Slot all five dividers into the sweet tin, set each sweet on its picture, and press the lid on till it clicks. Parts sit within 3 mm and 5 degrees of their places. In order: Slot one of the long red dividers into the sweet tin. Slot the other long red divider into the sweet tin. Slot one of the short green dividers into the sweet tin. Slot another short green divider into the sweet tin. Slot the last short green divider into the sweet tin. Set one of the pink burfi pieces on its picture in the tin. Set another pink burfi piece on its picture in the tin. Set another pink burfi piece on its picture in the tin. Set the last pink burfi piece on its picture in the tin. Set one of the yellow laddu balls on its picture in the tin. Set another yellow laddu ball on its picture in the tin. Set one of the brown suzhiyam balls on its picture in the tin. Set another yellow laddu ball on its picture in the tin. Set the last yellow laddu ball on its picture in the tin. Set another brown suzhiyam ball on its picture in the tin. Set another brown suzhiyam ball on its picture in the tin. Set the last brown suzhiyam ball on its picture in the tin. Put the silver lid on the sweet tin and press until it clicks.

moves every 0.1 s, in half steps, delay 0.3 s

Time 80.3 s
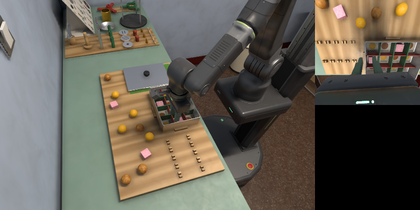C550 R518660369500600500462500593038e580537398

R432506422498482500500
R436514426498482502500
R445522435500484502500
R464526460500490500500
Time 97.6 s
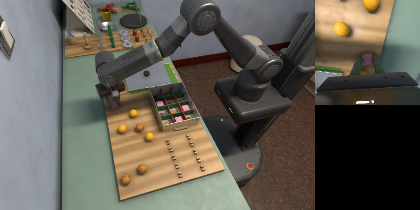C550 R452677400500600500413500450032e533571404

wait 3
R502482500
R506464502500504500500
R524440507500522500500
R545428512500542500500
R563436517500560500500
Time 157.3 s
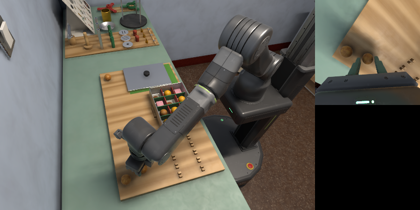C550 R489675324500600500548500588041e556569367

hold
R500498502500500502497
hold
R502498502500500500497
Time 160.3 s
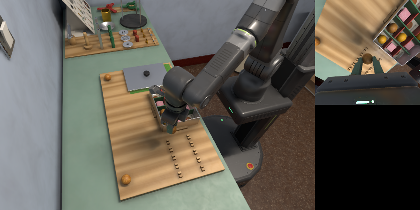C550 R518656357500600499549501587030e580539392

R562510571
R543516550
R525518527
R509512511
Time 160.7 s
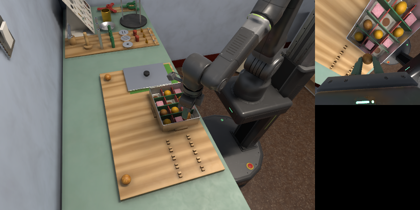C550 R533658374500600499549501587030e590532403

R504502504
hold
hold
R500500500
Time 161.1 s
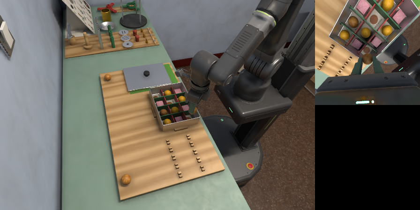C550 R539661382500600499549500587030e593531406

hold
R500500500
R500502498
hold
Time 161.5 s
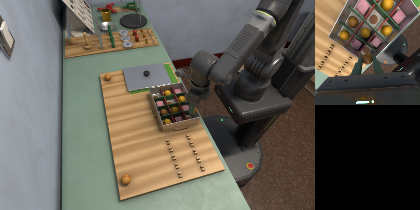C550 R539661382500600500549500587030e593531406

hold
hold
hold
hold
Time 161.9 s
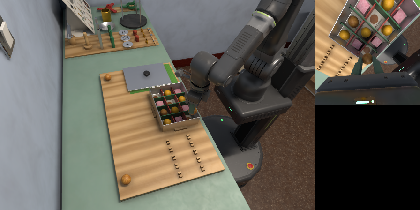C550 R539661381500600500549500587030e593531406

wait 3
R500508504500500502500
R500520504
R500530504
R500534502
R500534500
R500534500
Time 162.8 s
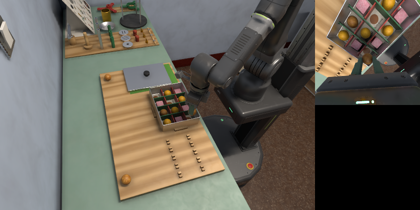C550 R539664382500600500549500587030e591532405

R502530502
R502522502
R502512502
hold
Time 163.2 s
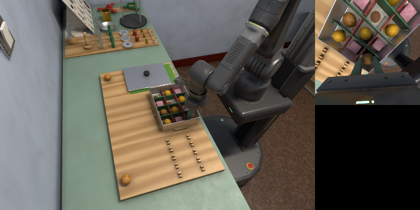C550 R539672382500600500549500587030e585534400

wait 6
R500498500500500500510
R500498500500500500503
hold
hold
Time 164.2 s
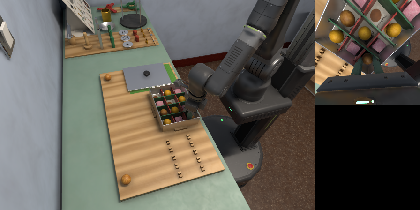C550 R539674382500600500549501587030e583536398

hold
hold
hold
R502484502
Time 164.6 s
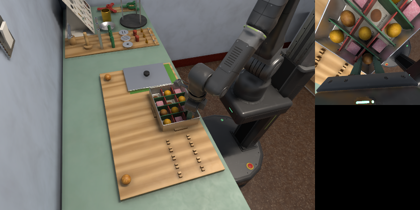C550 R539674382500600500549500587033e583536398

R502466502
R502448500
R498440498
R481448481
R460462460500500500508
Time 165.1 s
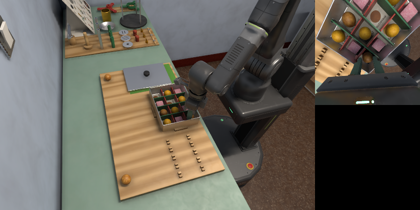C550 R539671382500600500549501587033e586534400

R441476437
R430484424
R424490420
R424492420
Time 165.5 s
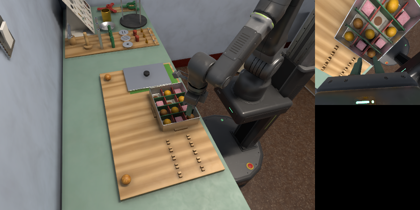C550 R535660378499600500549501587033e590532404

R424494420
R424496420
R424498420
R424500422
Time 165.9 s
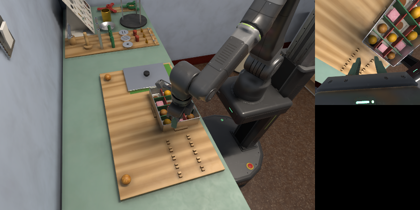C550 R519657360500600500549500587041e580538394

R424502422
R424502420
R424504420
R426508422
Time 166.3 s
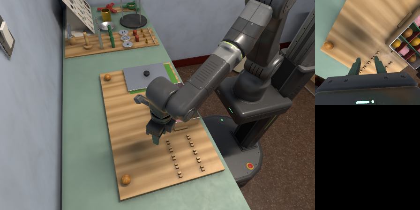C550 R502657343500600500549500587041e569548382

R430514426
R436520432
R454524455
R477524477
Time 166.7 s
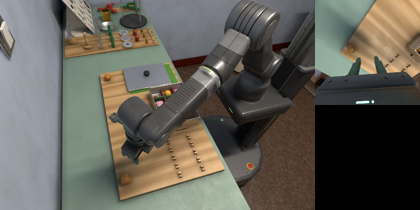C550 R485659325500600500549500587041e557564371

R492512494
hold
hold
hold
